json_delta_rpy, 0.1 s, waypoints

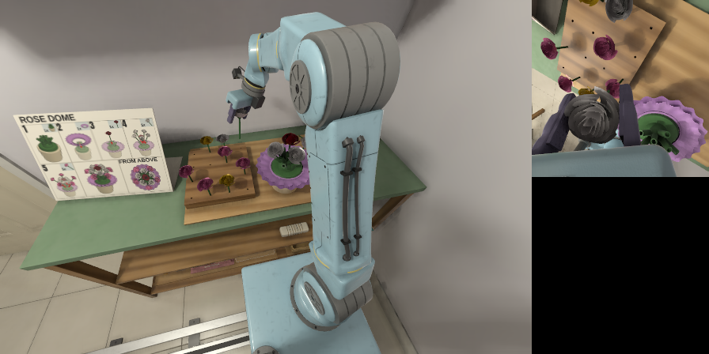R 565 126 1026, 12 36 -92, 60 -77 -22, 51. Camera 15 168 1369, 62 -13 -77, -21 -98 0

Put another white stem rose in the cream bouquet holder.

{"arm": {"position": {"x": -18.4, "y": -94.4, "z": 14.1}, "rotation": {"roll": -1.3, "pitch": 7.4, "yaw": -14.4}, "grip": 0.59}}
